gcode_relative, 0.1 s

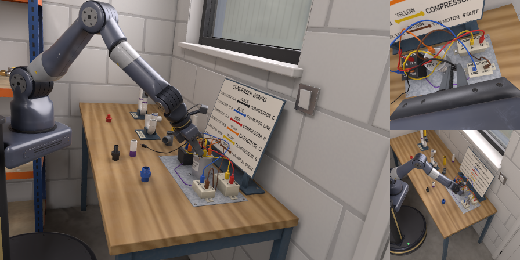R 183 -621 127, 43 -40 -81, -68 -74 0, 11. Base. Camera -786 -927 517, 90 31 -30, 36 -93 12

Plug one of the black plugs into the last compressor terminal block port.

G91 G1 X7.9 Y-11.7 Z-8.2 A-0.6 B-0.9 C-1.0 S0.1
